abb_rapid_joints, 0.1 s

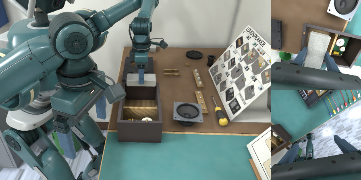R joints 123 63 -89 104 -66 115 -133, 382 -313 309, 0 0 -100, 0 -100 0, 110. L joints 122 46 -108 130 -70 81 98, 327 152 164, 1 0 -100, 34 -94 0, 54. Torso joints 321. Base. Camera 606 -600 656, -31 76 -57, 93 38 0
T_ROB_R: MoveAbsJ [123.2,62.6,-89.1,103.6,-66.2,115.1,-133.4], vmax, fine, tool0;
T_ROB_R: g_MoveTo 110.0;
T_ROB_L: MoveAbsJ [122.4,46.1,-108.1,129.7,-69.7,81.1,98.3], vmax, fine, tool0;
T_ROB_L: g_MoveTo 54.0;
Set_torso [321.1];
Set_base [0.0,0.0,0.0];

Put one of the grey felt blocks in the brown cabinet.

T_ROB_R: MoveAbsJ [123.2,62.7,-89.1,103.7,-66.2,115.1,-133.5], vmax, fine, tool0;
T_ROB_L: MoveAbsJ [120.9,46.0,-109.0,130.4,-71.8,79.4,99.7], vmax, fine, tool0;
T_ROB_L: g_MoveTo 44.1;
Set_base [-0.1,0.0,0.0];
